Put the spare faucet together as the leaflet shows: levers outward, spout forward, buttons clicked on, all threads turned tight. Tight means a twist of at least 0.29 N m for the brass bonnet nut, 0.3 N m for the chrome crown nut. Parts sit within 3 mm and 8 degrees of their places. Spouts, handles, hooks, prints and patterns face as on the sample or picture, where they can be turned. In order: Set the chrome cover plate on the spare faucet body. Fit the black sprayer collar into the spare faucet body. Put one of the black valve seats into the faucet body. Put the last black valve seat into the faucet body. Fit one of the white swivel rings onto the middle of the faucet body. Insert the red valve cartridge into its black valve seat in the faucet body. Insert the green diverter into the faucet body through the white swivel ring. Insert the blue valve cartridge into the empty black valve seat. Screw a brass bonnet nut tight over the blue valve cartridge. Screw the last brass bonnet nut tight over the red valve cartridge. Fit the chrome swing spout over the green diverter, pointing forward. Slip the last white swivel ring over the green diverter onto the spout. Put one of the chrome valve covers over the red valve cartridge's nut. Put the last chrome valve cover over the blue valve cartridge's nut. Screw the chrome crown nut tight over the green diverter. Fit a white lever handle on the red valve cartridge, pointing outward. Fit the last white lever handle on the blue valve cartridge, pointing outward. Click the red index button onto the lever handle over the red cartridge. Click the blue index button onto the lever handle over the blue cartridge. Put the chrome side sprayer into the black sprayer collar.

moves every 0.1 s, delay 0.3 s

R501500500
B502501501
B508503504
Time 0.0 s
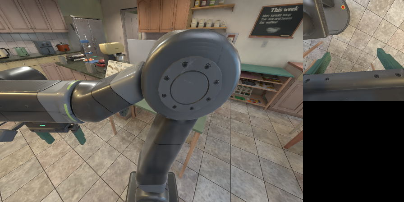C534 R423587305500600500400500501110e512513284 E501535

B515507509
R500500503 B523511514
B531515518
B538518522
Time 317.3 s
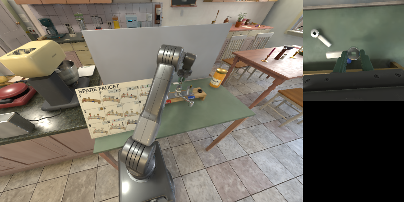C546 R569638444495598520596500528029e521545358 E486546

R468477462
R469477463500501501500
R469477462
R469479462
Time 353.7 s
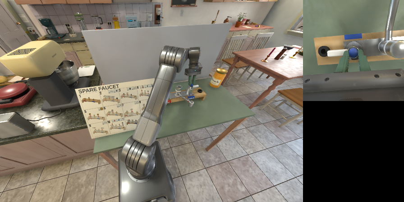C546 R582625415508595470403500476021e525549360 E486546

R499514498
R499514498
hold
hold
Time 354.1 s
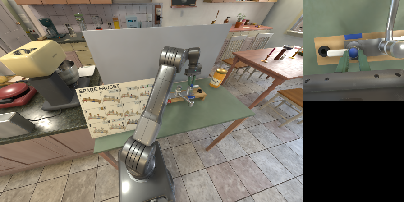C546 R583626416508595470403501476021e525550361 E486546

R499510498
R499505498
R499502498
R499499498
R499498498
R499497498
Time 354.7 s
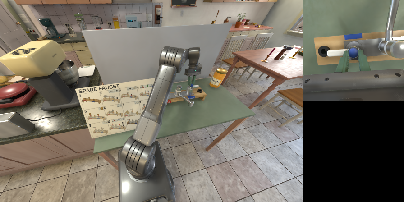C546 R582626416508595470403501476021e525550361 E486546

hold
hold
R499499498
hold
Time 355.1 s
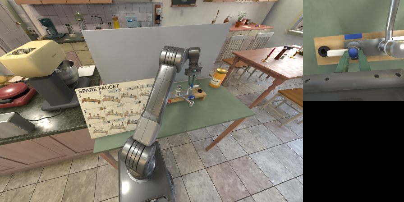C546 R582626415508595470403500476021e524549360 E486546

hold
hold
R499499498500500500529
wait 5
R498495499
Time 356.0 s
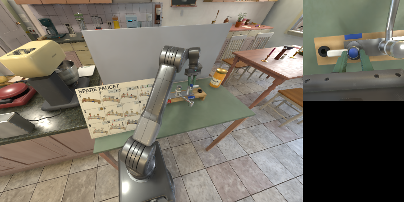C546 R582626415508595470403501476040e524549359 E486546

R496484499
R487476500501500501500
R470479502503500501500
R455487504503500501500
